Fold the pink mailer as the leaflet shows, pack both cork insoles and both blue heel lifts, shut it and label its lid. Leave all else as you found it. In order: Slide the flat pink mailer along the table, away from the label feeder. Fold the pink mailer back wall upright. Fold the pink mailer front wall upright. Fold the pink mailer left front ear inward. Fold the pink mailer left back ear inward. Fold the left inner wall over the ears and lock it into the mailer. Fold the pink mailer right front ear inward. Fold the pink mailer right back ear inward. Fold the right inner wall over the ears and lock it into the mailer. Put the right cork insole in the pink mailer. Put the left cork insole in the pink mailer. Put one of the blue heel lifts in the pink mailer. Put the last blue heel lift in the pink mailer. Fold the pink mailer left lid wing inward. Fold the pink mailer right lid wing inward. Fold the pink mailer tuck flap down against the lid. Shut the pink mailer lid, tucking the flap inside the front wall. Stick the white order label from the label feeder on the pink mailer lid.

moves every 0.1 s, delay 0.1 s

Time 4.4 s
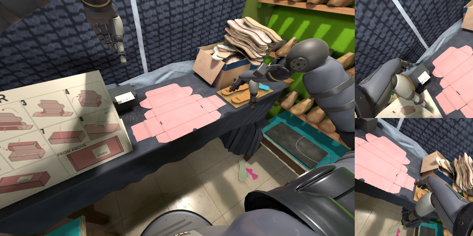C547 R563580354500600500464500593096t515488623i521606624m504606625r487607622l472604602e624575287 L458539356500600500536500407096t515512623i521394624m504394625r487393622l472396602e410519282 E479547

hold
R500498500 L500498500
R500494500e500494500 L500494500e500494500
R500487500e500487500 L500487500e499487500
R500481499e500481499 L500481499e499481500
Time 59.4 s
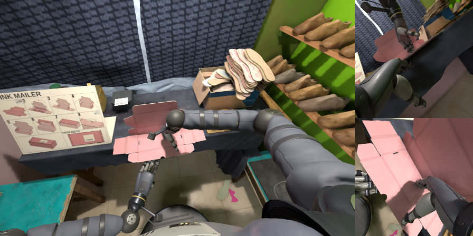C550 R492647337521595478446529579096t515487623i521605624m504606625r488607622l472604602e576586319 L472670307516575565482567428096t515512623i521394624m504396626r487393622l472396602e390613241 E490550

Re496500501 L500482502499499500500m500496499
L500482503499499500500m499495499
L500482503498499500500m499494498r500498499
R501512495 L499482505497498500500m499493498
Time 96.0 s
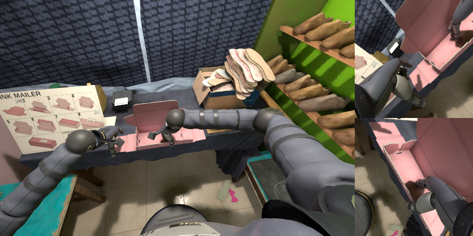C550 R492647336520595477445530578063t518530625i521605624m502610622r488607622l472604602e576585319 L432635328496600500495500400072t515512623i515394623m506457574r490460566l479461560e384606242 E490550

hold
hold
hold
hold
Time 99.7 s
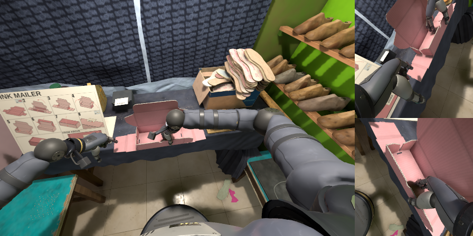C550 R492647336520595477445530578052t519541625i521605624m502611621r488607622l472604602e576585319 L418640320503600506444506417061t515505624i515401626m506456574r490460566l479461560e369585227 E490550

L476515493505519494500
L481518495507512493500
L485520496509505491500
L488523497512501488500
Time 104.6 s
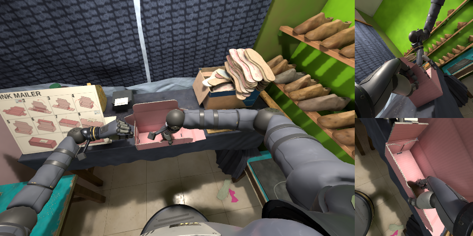C550 R492647336520595477445530578052t519541625i521605624m502611621r488607622l472604602e576585319 L447635338574565521436576490005t515469624i516441624m506457572r490460564l479461558e394612253 E490550

L505506504i498491502m500500502r500500502l500500501
L505506503499500503500i498492502m500500501r500500501
L505504503498500510500
L506503503497500516500t500499500
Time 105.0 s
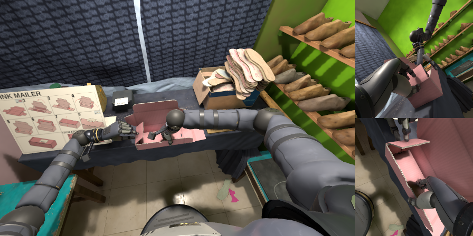C550 R492647336520595477445530578052t519541625i521605624m502611621r488607622l472604602e576585319 L448636339575563521438577490013t515473624i515433626m506456574r490460566l478461559e396613254 E490550

L507503503496500520500i500499500
L507504503496500521500
L506505502497500519500i500501500
L506506502497500517500i500502500
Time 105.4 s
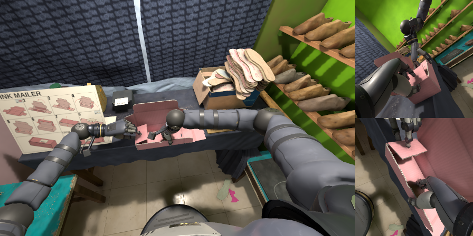C549 R492647336520595477445530578052t519541625i521605624m502611621r488607622l472604602e576585319 L450638340552583518417555486014t515473624i514430626m506456574r490460566l478461559e389606256 E490550

L505506502497500516500t500498500i500503499e492487510
L505506502497500515500e493487511
L504507502497500515500t501497500i501503499
L504507502497500514500i501503499
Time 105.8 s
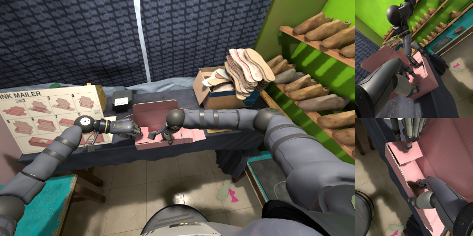C550 R492647336520595478445530578052t519541625i521605624m502611621r488607622l472604602e576585319 L451639340531594515407534485015t514474625i515432626m506456574r490460566l478461559e386601260 E490550

L504507502497500513500t501496499i501503499
L503508501497500513500t501492498i501506499m500500498r500500499l500500499
L503509501497500513500t501490498i501507499m500500497r500500497l501500498
L503509501497500511500m500500497l501500497
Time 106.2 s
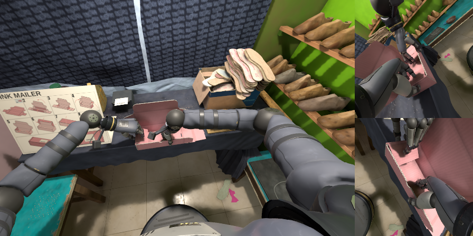C549 R492647336520595477445530578052t519541625i521605624m502611621r488607622l472604602e576585319 L452641340515598512403516484013t515473625i515434625m506456574r490460566l478461559e386598264 E490550

L503508501498500508500m500500497r500500497
L502507501t501491498m500500497r500499498l500499498
L502505501499501502500t501490498i500504499m500500497r500500497l500499498
Lt501491498i500502500m500500497l500499498
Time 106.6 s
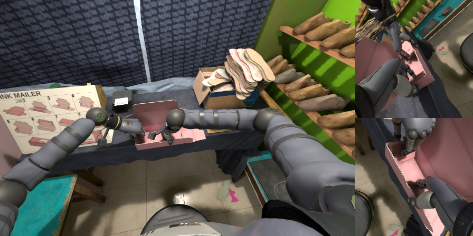C549 R492647336520595478445530578052t519542625i521605624m502611621r488607622l472604602e576585319 L452643340502599510402504483010t515472624i516438624m507456569r490460562l479461556e387597267 E490550

Lt501494499i500499500m500500497r500500497l500499498
Lt501495499i500498500r500499498l500499498
L501505501r500498499l500500499
Lt502483495i501509497m500500501r500499501l500500501
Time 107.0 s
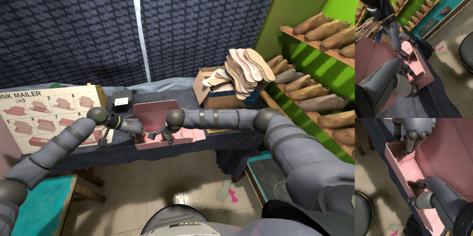C549 R492647336520595478445530578052t519541625i521605624m502611621r488607622l472604602e576585319 L452643340501599510401503484011t515472625i516437624m507456566r490459559l478459553e388597267 E490550

L500506501499500499500t502482495i501512497
L499507501t502481494i502513497
L499508501t503481494i502512497
L500509501500500498500t503481494i502512496
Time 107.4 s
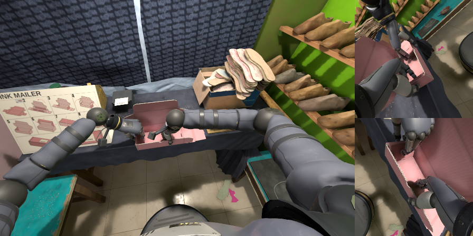C549 R492647336521595478445530578052t519541625i521605624m502611621r488607622l472604602e576585319 L451644340502600510401503483005t515469623i516441624m507456567r490459560l478459555e388597267 E490550

L500508501
L499508501500500496500t503481494i502513495
L498508501500500492500t503480493i503514494r499500499l501500499
L497508501501500488500t503479493i503515494m500500499
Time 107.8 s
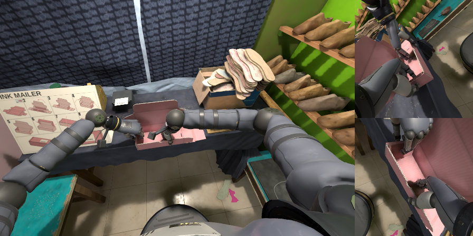C549 R492647336520595477445530578051t519542625i521605624m502611621r488607622l472604602e576585320 L450644341506599511402508483004t515467623i516441624m507456567r490459560l478459555e387598265 E490550

L496508501502500484500t503479492i503517493
L496508500502501481500t503479492i502519492
L497508500502501480500i502521491r500499499
L498507501502500483500i503523490
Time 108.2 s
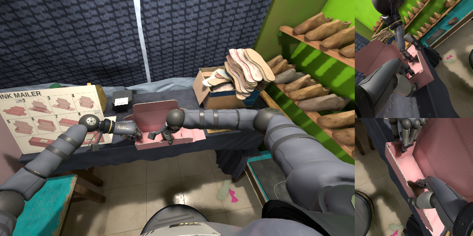C549 R492647336520595478445530578051t519542625i521605624m502611621r488607622l472604602e576585320 L449645340529595514406531484001t515464622i516438624m507456566r490459559l479459554e387603259 E490550

L499506501502500488500t505480493i505525489m500499499l500500499
L501505502501500495500
L503505502499500502500t505480492i506527487r500500499
L504505502497500510500t505479492i506529486m500500499
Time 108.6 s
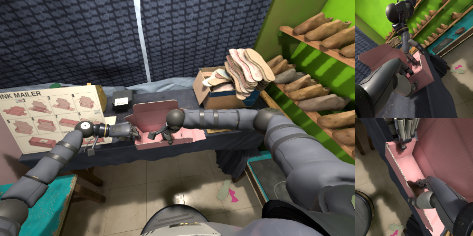C549 R492647336521595478445530578051t519542625i521605624m502611621r488607622l472604602e576585320 L449645340541590517411543485001t515462621i515438625m507456566r490458559l478459553e389605257 E490550

L505505503496500515500
L505506503496500518500t505477490i506530485r500499499l500499499
L505507502496500520500t505475489i506530485
L505508502496500519500t505473488i506530485m500500499e500488517
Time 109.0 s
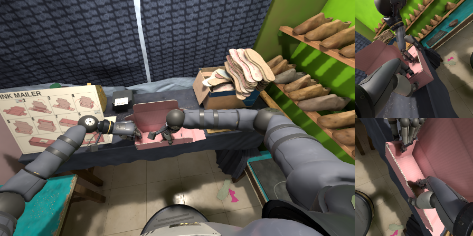C549 R492647336521595478445530578051t519542625i521605624m502611621r488607622l472604602e576585320 L449644340522597513404524484001t515464622i516439624m507456565r490458558l478459553e387601261 E490550

L504510502496500516500t505471487i506530485r500500499
L502512501497500512500t505469485i506529485
L501515501497500509500t505467483i506529485
L501517501497500507500t504465482i506530484m500499499l500500499
